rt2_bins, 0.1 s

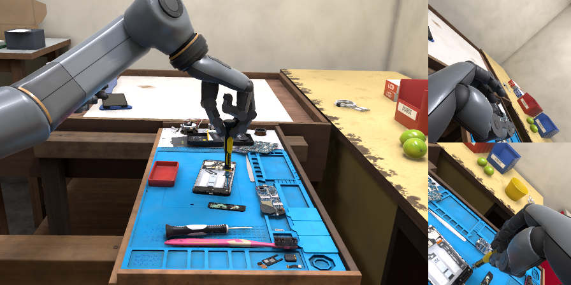R 745 -160 130, 7 -3 -100, 96 -28 8, 4, tips 17 35 123, 24 56 125, 6 54 124, -14 43 56. L 549 22 160, 89 -45 -2, -46 -89 -5, 43, tips 17 -17 124, 26 -76 125, 6 -76 125, -13 -40 67. Camera 451 -746 353, 39 85 -36, 91 -40 3

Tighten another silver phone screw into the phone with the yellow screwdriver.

0 127 128 128 128 128 172 255 128 128 128 128 128 128 128 128 128 128 128 128 128 128 128 128 128 128 141 128 128 128 128 128 128 128 128 128 128 128 128
